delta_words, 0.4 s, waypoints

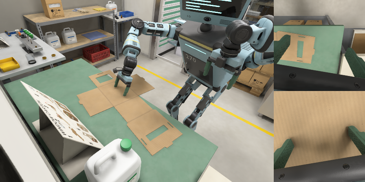R -86 686 861, -32 92 -23, -59 0 81, 110. L 373 380 576, 0 100 0, 55 0 -84, 110. Base. Camera 1503, 3 63 78, 100 -4 0

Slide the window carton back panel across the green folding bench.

R left 27 down 5 away 38 tipaway 1 cw 3 tipright 1 close 7 L left 2
